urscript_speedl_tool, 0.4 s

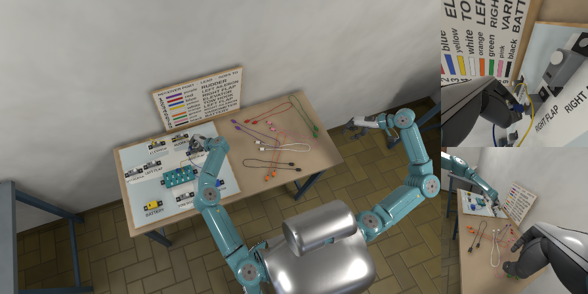R 555 1114 586, -28 95 -13, -84 -18 51, 14, tips 15 26 124, 15 68 125, 7 44 74. L -172 1298 609, -58 78 -22, 47 11 -88, 1, tips 11 -36 123, 15 -60 126, 7 -45 63. Base. Camera 1356, -2 90 43, 100 2 0

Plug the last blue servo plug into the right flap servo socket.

speedl(in_tool([0.000, 0.000, 0.000, 0.00, 0.00, 0.00]), a=5) # right
rq_move(216) # right
set_thumb([0.000, 0.000, 0.000]) # right
set_index([0.000, 0.000, 0.000]) # right
set_middle([0.000, 0.000, 0.000]) # right
speedl(in_tool([-0.012, -0.007, -0.009, 0.19, 0.02, 0.33]), a=5) # left
rq_move(255) # left
set_thumb([0.002, -0.002, -0.001]) # left
set_index([0.000, 0.000, 0.000]) # left
set_middle([0.000, 0.000, 0.000]) # left
set_base([0.000, 0.000, 0.000])
